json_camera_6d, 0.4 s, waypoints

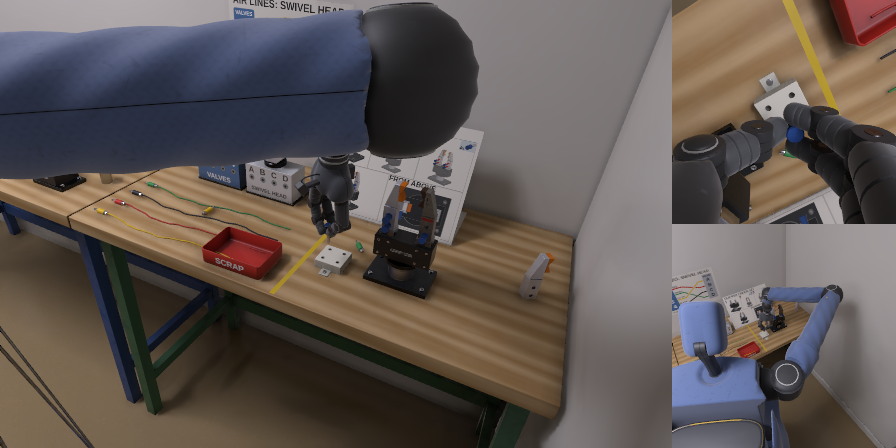R -13 7 1009, -5 73 68, -52 -60 61, 0, tips 0 -7 176, 15 9 177, -15 12 178. Base. Camera 673, 5 -84 -54
{"arm": {"position": [-0.013, 0.007, 1.009], "rotation": [-0.851, 0.325, -0.412, -0.522, -0.597, 0.609], "gripper": 0.000, "thumb": [0.000, -0.007, 0.176], "index": [0.015, 0.009, 0.177], "middle": [-0.015, 0.012, 0.178]}, "base": [0.000, 0.000, 0.000]}

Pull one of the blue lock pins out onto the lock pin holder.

{"arm": {"position": [-0.024, 0.029, 1.038], "rotation": [-0.844, 0.245, -0.477, -0.527, -0.541, 0.656], "gripper": 0.000, "thumb": [0.000, -0.001, 0.173], "index": [0.015, 0.005, 0.176], "middle": [-0.015, 0.005, 0.176]}, "base": [0.000, 0.000, -0.001]}
